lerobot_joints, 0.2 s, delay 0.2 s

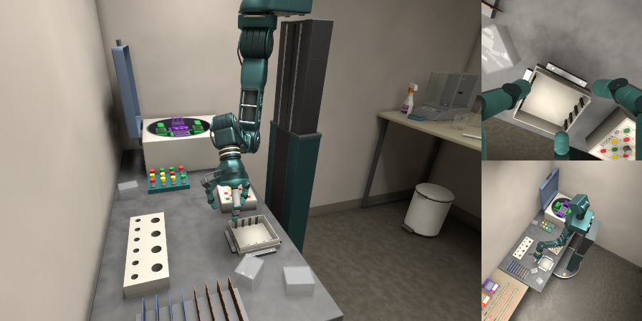R joints -48 5 121 21 -92 152, 287 293 154, 0 -1 -100, -12 -99 1, 77, tips 0 -47 152, 41 23 152, -40 23 152. Torso joints 741. Base. Camera 526 893 610, -37 -83 -42, -92 40 3
{"j1.pos": -48.5, "j2.pos": 5.4, "j3.pos": 120.7, "j4.pos": 21.2, "j5.pos": -91.7, "j6.pos": 152.5, "grip.pos": 52, "thumb_x.pos": 0.0, "thumb_y.pos": -47.0, "thumb_z.pos": 152.4, "index_x.pos": 40.6, "index_y.pos": 23.5, "index_z.pos": 152.1, "middle_x.pos": -40.4, "middle_y.pos": 23.3, "middle_z.pos": 152.0, "t1.pos": 741.0, "forward.pos": 0.0, "left.pos": 0.0, "turn_left.pos": 0.0}

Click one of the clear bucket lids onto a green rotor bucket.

{"j1.pos": -57.9, "j2.pos": 16.9, "j3.pos": 95.7, "j4.pos": 23.7, "j5.pos": -80.0, "j6.pos": 144.3, "grip.pos": 53, "thumb_x.pos": 0.0, "thumb_y.pos": -47.0, "thumb_z.pos": 152.4, "index_x.pos": 40.8, "index_y.pos": 23.9, "index_z.pos": 152.1, "middle_x.pos": -40.6, "middle_y.pos": 23.8, "middle_z.pos": 152.1, "t1.pos": 741.0, "forward.pos": 0.0, "left.pos": 0.0, "turn_left.pos": 0.0}
